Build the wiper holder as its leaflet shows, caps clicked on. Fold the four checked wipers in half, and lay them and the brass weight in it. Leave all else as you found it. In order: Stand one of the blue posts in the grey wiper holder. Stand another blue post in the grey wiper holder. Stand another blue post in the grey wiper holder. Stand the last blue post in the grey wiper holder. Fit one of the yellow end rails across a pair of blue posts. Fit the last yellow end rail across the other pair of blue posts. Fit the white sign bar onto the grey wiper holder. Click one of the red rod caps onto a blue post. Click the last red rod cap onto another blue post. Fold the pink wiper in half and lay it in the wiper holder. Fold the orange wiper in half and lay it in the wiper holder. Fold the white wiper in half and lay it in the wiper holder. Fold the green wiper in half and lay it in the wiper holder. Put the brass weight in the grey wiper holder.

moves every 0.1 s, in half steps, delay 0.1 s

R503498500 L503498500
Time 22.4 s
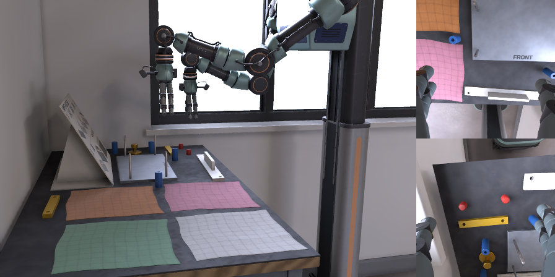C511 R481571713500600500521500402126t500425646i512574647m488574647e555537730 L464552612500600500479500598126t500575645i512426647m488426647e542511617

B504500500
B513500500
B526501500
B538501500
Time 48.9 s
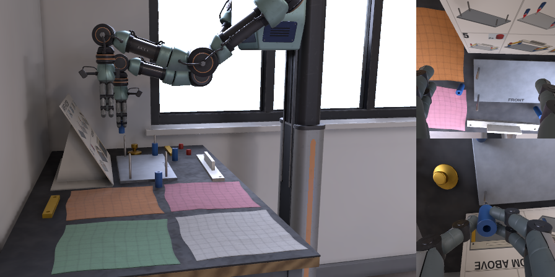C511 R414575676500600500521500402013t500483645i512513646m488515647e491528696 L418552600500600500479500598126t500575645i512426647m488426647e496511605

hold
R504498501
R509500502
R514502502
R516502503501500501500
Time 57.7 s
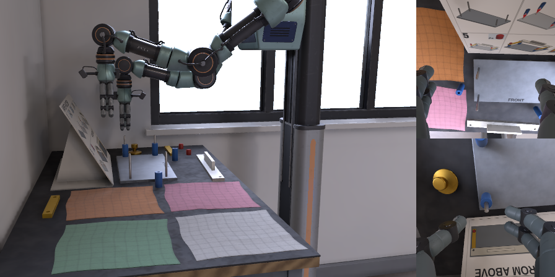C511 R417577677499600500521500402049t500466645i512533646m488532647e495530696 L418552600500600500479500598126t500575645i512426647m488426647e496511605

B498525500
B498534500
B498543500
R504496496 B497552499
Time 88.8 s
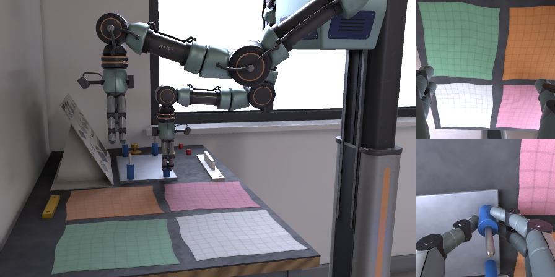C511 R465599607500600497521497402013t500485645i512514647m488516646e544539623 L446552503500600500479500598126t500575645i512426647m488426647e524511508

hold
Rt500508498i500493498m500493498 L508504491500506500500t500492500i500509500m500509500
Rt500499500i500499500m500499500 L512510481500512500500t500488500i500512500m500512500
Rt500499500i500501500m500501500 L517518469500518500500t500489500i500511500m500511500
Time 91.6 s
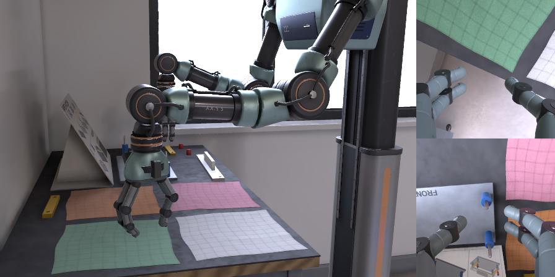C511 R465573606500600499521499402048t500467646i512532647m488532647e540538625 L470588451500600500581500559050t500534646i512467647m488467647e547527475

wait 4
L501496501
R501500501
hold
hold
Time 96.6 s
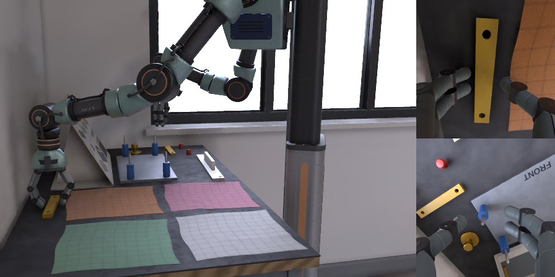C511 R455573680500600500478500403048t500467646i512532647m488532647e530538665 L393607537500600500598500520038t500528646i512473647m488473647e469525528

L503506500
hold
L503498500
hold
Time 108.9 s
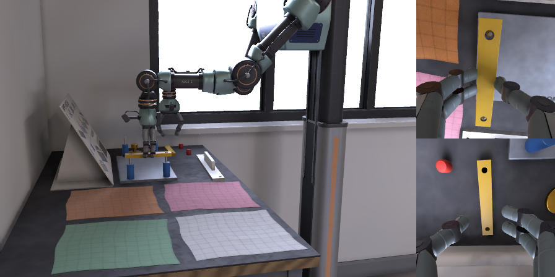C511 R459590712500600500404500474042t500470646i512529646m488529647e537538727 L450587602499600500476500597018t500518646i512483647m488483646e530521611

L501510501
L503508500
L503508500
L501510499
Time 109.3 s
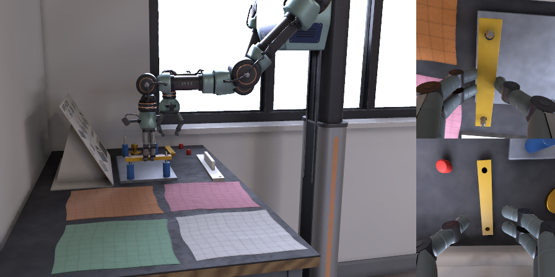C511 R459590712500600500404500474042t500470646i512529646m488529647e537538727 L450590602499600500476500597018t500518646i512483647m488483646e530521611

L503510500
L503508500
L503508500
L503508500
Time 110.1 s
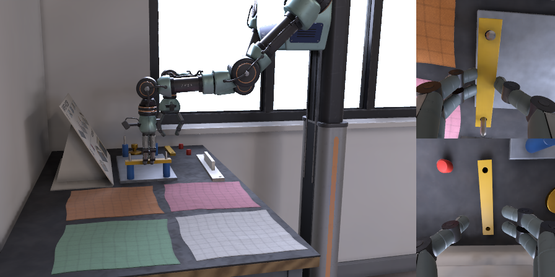C511 R459590712500600500404500474042t500470646i512529646m488529647e537538727 L450593602499600500475500597018t500519646i512483646m488483646e529520610

hold
hold
hold
R503502500t500502500i500499500m500498500 Lt500481492i500516493m500515494
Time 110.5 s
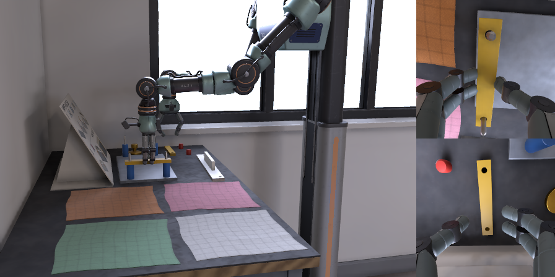C511 R459590712500600500404500474042t500470646i512529646m488529647e537538727 L450593602499600500476500597018t500519646i512483646m488483646e529521610

R503506500t500503499i500498500m500497499 Lt500491497i500507497m500507498
R503510500t500508498i500494499m500493499 Lt500501500i500499500m500499500
R501512499t500503500i500498500m500498500 Lt500502500i500498500m500498500
R501516499t500499500m500501500 Lt500503500i500497500m500497500
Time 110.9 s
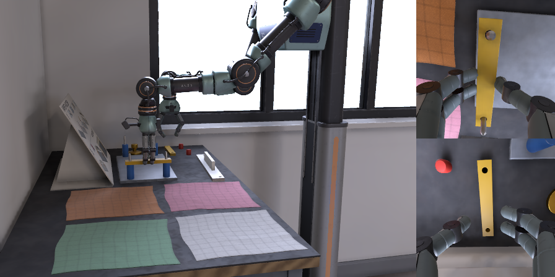C511 R459592712500600500404500474037t500473645i512527646m488526646e537538727 L450593602499600500476500597020t500519646i512483646m488482646e529521610

R501516499t500497501i500502501 Lt500503500i500497500m500497500
R501518501 Lt500509500i500491500m500491500
R501518501 L503496500t500510499i500489500m500490500
R503518500 L503484500i500491500
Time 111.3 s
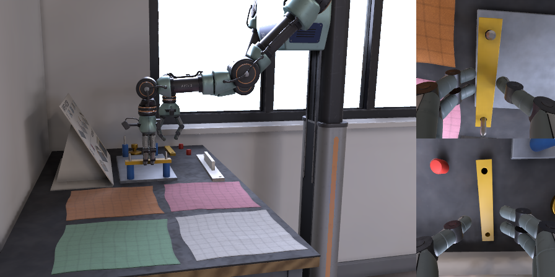C511 R459596712500600500404500474037t500473645i512527647m488527646e537538727 L450593602499600500476500597029t500524646i512478647m488478646e529521610

R503516500 L503470500t500504500
R503516500 L503452497t500501500m500498500
R503518500 L507442493
R501518499 L512438484
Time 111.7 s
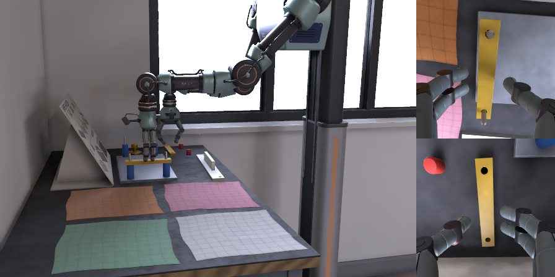C511 R459599712500600500404500474038t500472645i512527647m488527646e537538727 L450588602499600500476500597045t500532645i512470647m488470646e530521611

R501516499 L520444475
R501516499 L528450463
R503516500 L534456455
R503516500 L537462452
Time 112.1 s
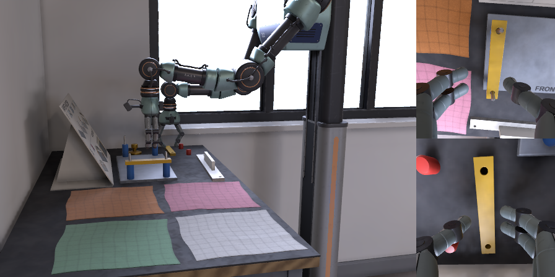C511 R459604712500600500404500474038t500472645i512527647m488527646e537538726 L453576597499600500476500597045t500532645i512469647m488470646e533524609

R503514500 L534464455
R501512499 L528472466
R501508499 L521478476
L513488488
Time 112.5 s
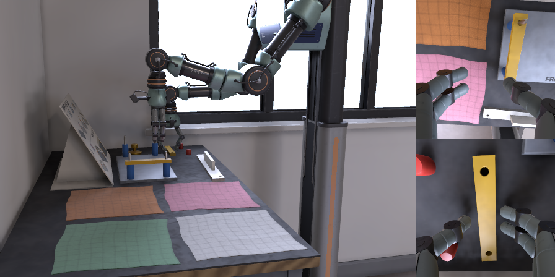C511 R459607712500600500404500474038t500472645i512527647m488527646e537538726 L460569588499600500476500597045t500532645i512469647m488470646e537527603

R501500501
hold
hold
hold
hold
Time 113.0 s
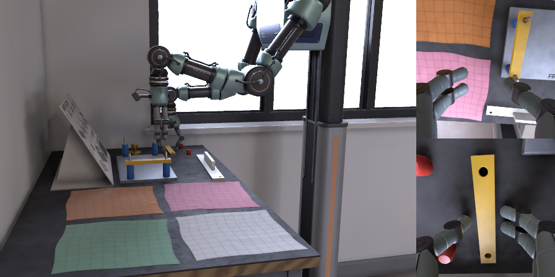C511 R459608711500600500404500474038t500472645i512527647m488527646e537538726 L461568586499600500476500597045t500532645i512469647m488470646e538527602

Rt500505500i500494500m500496500
hold
Rt500505500m500496500
Rt500505500i500494500m500496500
Rt500505500i500494500m500496500
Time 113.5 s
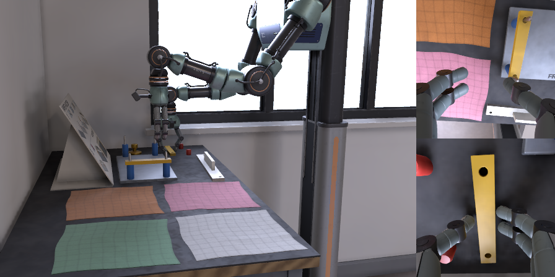C511 R459608711500600500404500474028t500477645i512521647m488523646e537538726 L461568586499600500476500597045t500532645i512469647m488470646e538527602

Rt500505500i500494500m500496500
Rt500502500i500499499m500496500
Rt500499500m500496500
Rm500496500
Rt500506498i500495498m500498499
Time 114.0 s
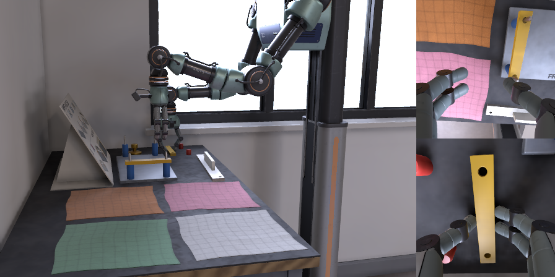C511 R459608712500600500404500474022t500479646i512519647m488519646e537538726 L461568586499600500476500597045t500532645i512469647m488470646e538527602

Rt500515495i500489497m500493498
Rt500522491i500484495m500488495
R503498500t500522490i500482494m500485494
hold
Rt500520491i500482493
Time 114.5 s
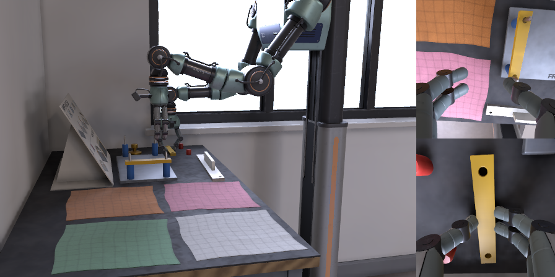C511 R459608712500600500404500474018t500483645i512518646m488518646e537538726 L461568586499600500476500597045t500532645i512469647m488470646e538527602

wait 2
R503484500
R501466501
R500448500
R500438500
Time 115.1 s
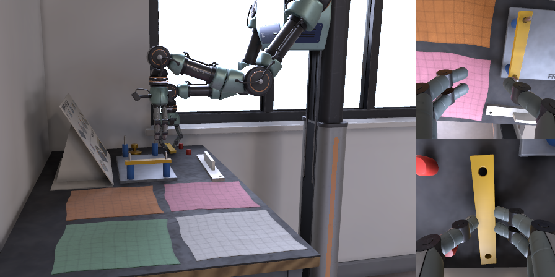C511 R459603712500600500404500474018t500483645i512518646m488518646e537538726 L461568586499600500476500597045t500532645i512469647m488470646e538527602

R496440496500492500500
R490446494500482500500
R485456490500472500500
R484464488500468500500 L500498500
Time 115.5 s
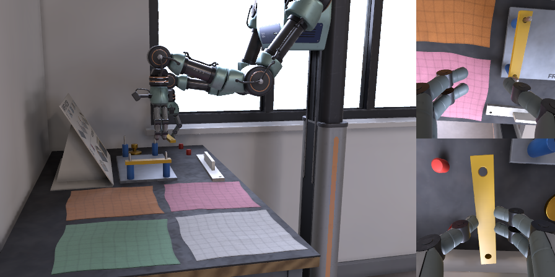C511 R457592711500600500406500466018t500483645i512518646m488518646e536538726 L461568586499600500476500597045t500532645i512469647m488470646e538527602

R482470487500466500500
R482470487500466500500
R485470487500468500500
R485470487500468500500
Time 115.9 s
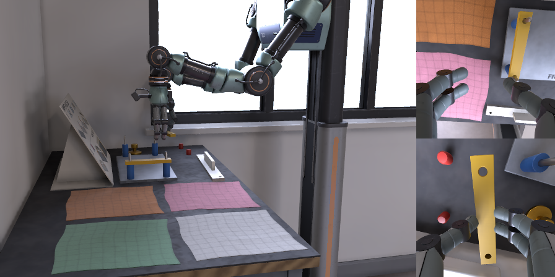C511 R453586708500600500417500445018t500483645i512518646m488518646e532536724 L461568586499600500476500597045t500532645i512469647m488470646e538527602

R482472487500468500500
R481474486500466500500
R481482483500466500500
R483490480500468500500 L503498500
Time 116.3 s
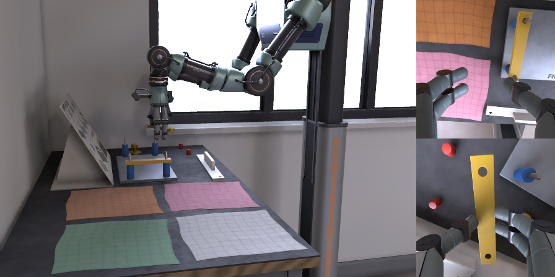C511 R449581705500600500432500427018t500483645i512518646m488518646e528534721 L461568586499600500476500597045t500532645i512469647m488470646e538527602

R482496478500468500500
R482498478500468500500
R480498477499466501500
R480498477499468501500
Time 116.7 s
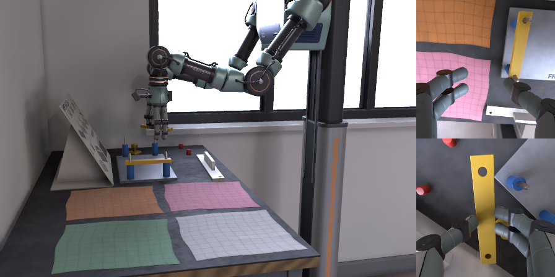C511 R445581701500600500450500413018t500483645i512518646m488518646e523532717 L461568586499600500476500597045t500532645i512469647m488470646e538527602

R479498479500466500500
R480498477500468500500
R480498477499468501500
R480498477499468501500
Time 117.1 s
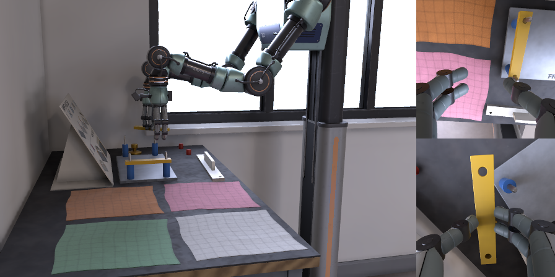C511 R441581696500600500472500404018t500483645i512518646m488518646e519529714 L461568586499600500476500597045t500532645i512469647m488470646e538527602

R482500478501466501500
R480498477501466501500
R482500478500466500500
R482498478499468501500
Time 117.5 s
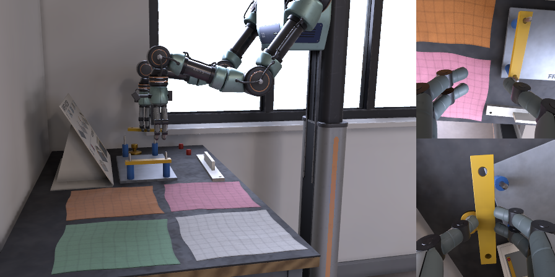C511 R436581691500600500496500400018t500483645i512518646m488518646e515526711 L461568586499600500476500597045t500532645i512469647m488470646e538527602

R482498478499470501500
R483498480500472500500
R486498485500478500500
R492498491500484500500
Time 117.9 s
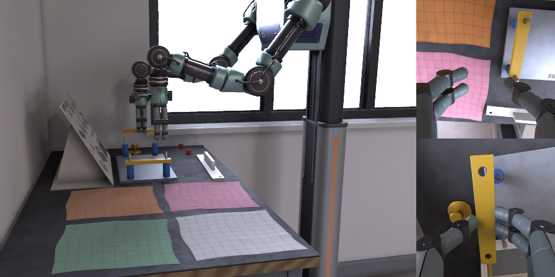C511 R432581687500600500517500401018t500483645i512518646m488518646e510521708 L461568586499600500476500597045t500532645i512469647m488470646e538527602

R497496495499490501500
hold
hold
R503498503t500519492i500481492m500484494
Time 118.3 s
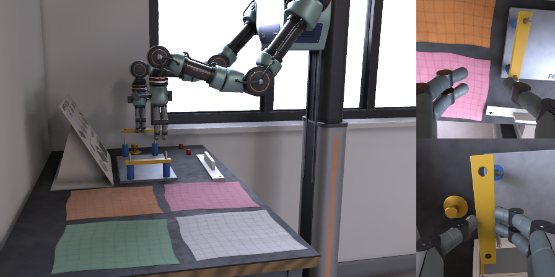C511 R431581685500600499523500403018t500483645i512518646m488518646e508520707 L461568586499600500476500597045t500532645i512469647m488470646e538527602

hold
hold
hold
R503498503
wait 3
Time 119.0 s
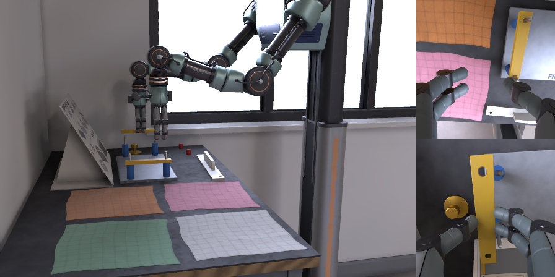C511 R431581686500600499523499403018t500482645i512517646m488518646e508520708 L461568586499600500476500597045t500532645i512469647m488470646e538527602

R504498496
R505498488501500499500
R503498481
R503498479
R504500480
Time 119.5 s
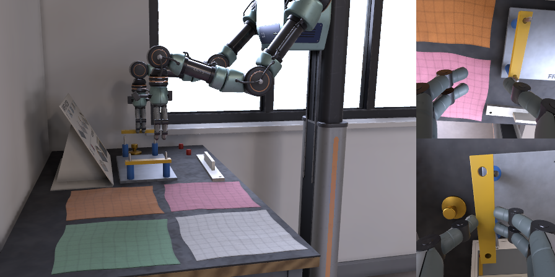C511 R431581684500600500523500403018t500482645i512517646m488518646e508519706 L461568586499600500476500597045t500532645i512469647m488470646e538527602

R503498484
R504498493
hold
R503498500
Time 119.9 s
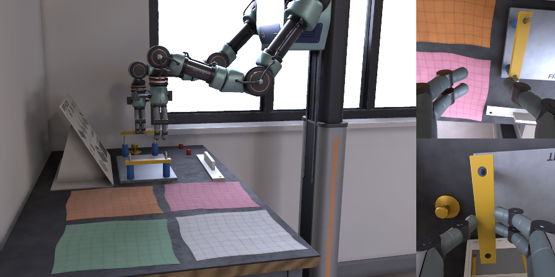C511 R431582680500600500523500403018t500482645i512517646m488518646e508518704 L461568586499600500476500597045t500532645i512469647m488470646e538527602

hold
hold
R501502501
R503506503
R503508503
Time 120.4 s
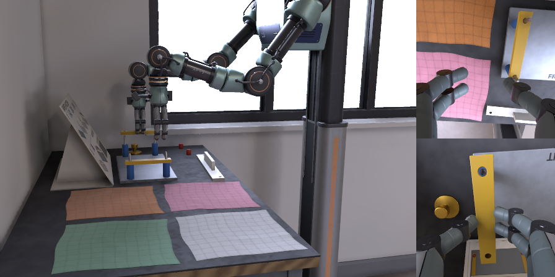C511 R431582680500600500523500403018t500482645i512517646m488518646e508518704 L461568586499600500476500597045t500532645i512469647m488470646e538527602

R504510501
R503510500
R503510500
R501508501
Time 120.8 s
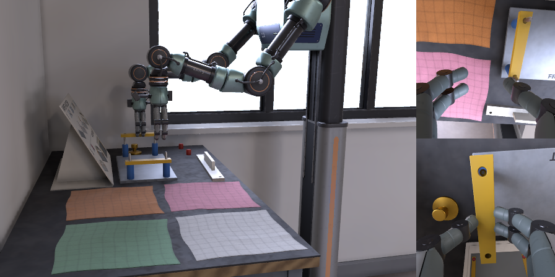C511 R432585680501600500523500403018t500482645i512517646m488518646e507518704 L461568586499600500476500597045t500532645i512469647m488470646e538527602

R503510503
R503508503
R501508501
R503510500
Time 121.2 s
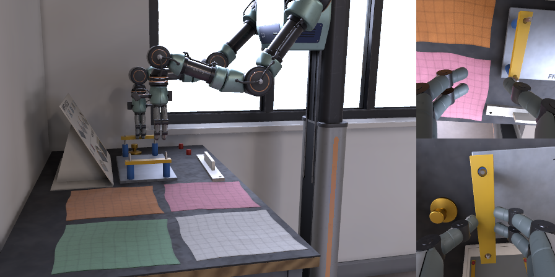C511 R432587680500600500523500403018t500482645i512517646m488518646e507518704 L461568586499600500476500597045t500532645i512469647m488470646e538527602

R503510500
R504510501
R503508503
R503510503
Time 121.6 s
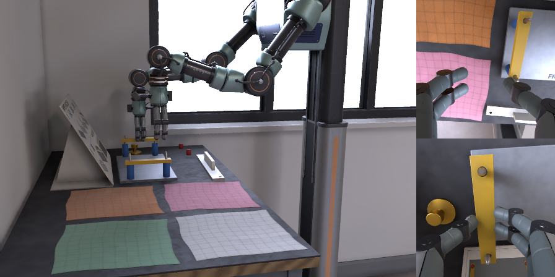C511 R431590680500600500523500403018t500482645i512517646m488518646e506517704 L461568586499600500476500597045t500532645i512469647m488470646e538527602

R501508501
R504510501
R504508501
R503506503
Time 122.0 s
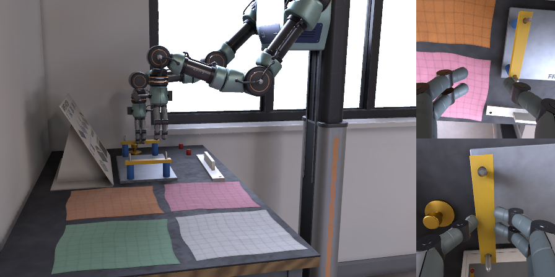C511 R432592680500600500523500403018t500482645i512517646m488518646e506516705 L461568586499600500476500597045t500532645i512469647m488470646e538527602

R503506503500502500500
R501498501500500500500
hold
hold
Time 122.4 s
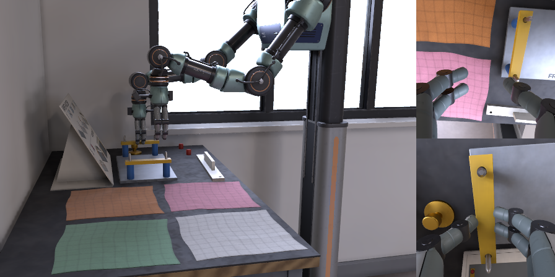C511 R432592680500600500522500403018t500482645i512517646m488518646e505516705 L462568586499600500476500597045t500532645i512469647m488470646e538527602

R504498501
hold
R504498501
Rt500513495i500488495m500490496
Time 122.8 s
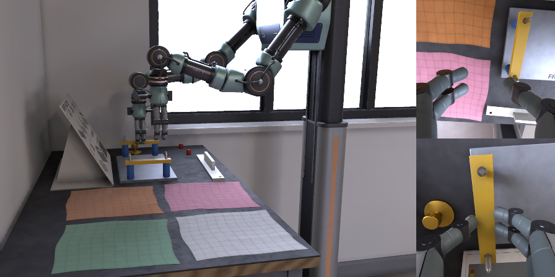C511 R431592680500600500523500403018t500482645i512517646m488518646e506516705 L461568586499600500476500597045t500532645i512469647m488470646e538527602

Rt500503499i500497499m500498499
Rt500499500i500501500m500501500
Rt500498500i500502500m500502500
Rt500497500i500503500m500503500
Rt500494500i500505500m500505500
Rt500490499i500509500m500509500
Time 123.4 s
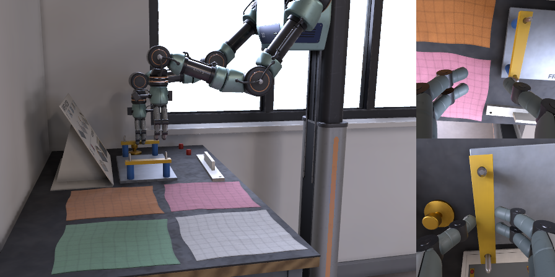C511 R431592680500600500523500403025t500479646i512520646m488520646e506516705 L461568586499600500476500597045t500532645i512469647m488470646e538527602

Rt500492500
hold
hold
R504492501t500501500m500500501
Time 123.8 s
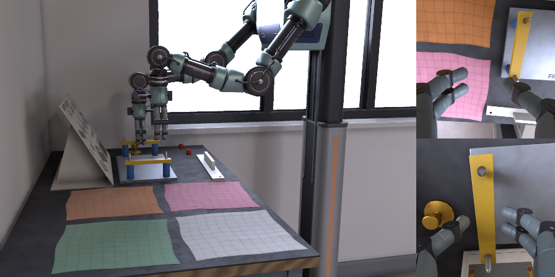C511 R431592680500600500523500403041t500470645i512528646m488528646e506516705 L461568586499600500476500597045t500532645i512469647m488470646e538527602

R504478501t500501500
R503464503500502500500
R507450507500506500500i500499500
R515446516500512500500
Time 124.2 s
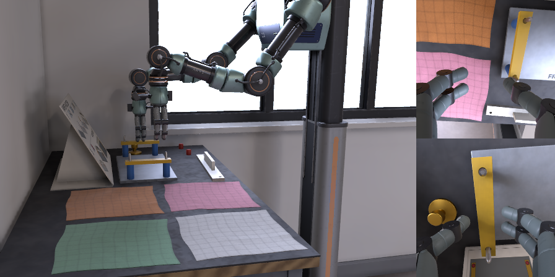C511 R432588681500600500522500402041t500471645i512528646m488528647e507517705 L461568586499600500476500597045t500532645i512469647m488470646e538527602

R527454530500520500500
R535464542500530500500
R538472544500532500500
R534476541501530499500
